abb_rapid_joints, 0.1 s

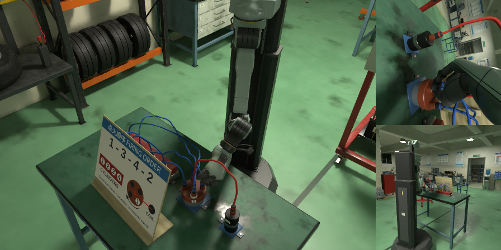R joints -17 24 108 -30 -92 -18, 683 60 911, 12 -54 -83, 98 21 0, 0, tips 17 48 146, 32 54 144, 8 54 76, -14 51 67. Torso joints 553. Base. Camera 1470 389 1920, -68 -35 -64, -45 90 -1
MoveAbsJ [-17.3,24.4,107.7,-29.7,-91.7,-18.4], vmax, fine, tool0;
g_MoveTo 0.0;
Set_thumb [17.2,48.4,145.8];
Set_index [31.9,54.4,143.7];
Set_middle [8.4,53.5,75.7];
Set_ring [-13.8,51.3,67.5];
Set_torso [553.3];
Set_base [0.0,0.0,0.0];

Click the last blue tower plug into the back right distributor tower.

MoveAbsJ [-17.4,24.6,107.3,-29.8,-91.4,-18.4], vmax, fine, tool0;
Set_thumb [22.9,70.7,136.8];
Set_index [24.9,47.4,140.7];
Set_middle [8.3,53.0,76.4];
Set_ring [-13.7,51.6,67.6];
Set_base [-0.2,0.0,0.0];
